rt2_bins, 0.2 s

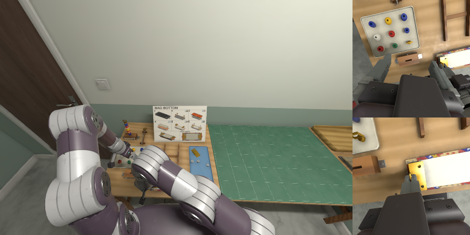R 320 162 60, 35 0 -94, 0 -100 0, 4. L 416 296 189, 23 -10 -97, -38 -92 1, 94. Base. Camera 24 6 887, 72 2 -69, 3 -100 0

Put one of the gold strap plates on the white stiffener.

0 128 128 124 128 128 128 254 128 128 128 128 128 128 0 128 128 128
